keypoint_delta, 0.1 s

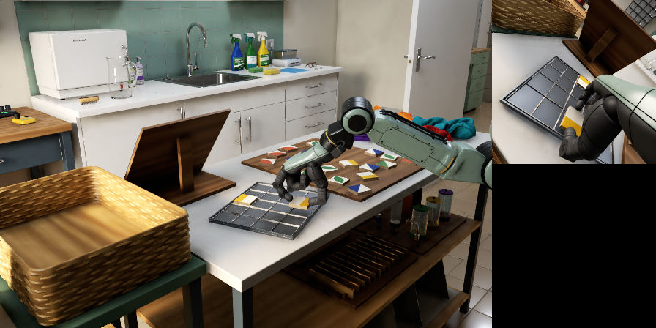R 127 456 1018, 0 100 1, -88 0 47, 26, tips 23 25 130, 22 85 131, 8 54 76, -14 51 68. Base. Camera 488, -1 32 95, 100 2 0

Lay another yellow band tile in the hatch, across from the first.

R500503502486500504513500490t500505498i501493497m500500500r500500500 B500500500
